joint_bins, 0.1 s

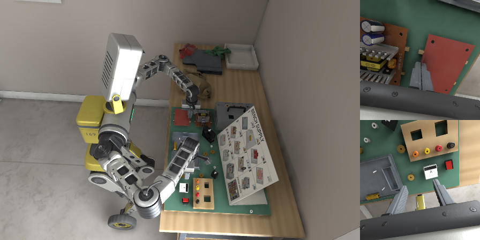R joints 112 50 -108 117 -77 83 -116, 384 -188 964, 0 0 -100, 1 -100 0, 56. L joints 73 59 -82 112 80 -87 -37, 404 252 856, 0 -1 -100, -100 -1 0, 0. Torso joints 375. Base. Camera 315 -741 1988, 2 64 -76, 100 3 5

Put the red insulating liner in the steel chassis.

128 128 128 128 128 128 128 129 130 128 130 129 130 125 128 1 128 128 128 128
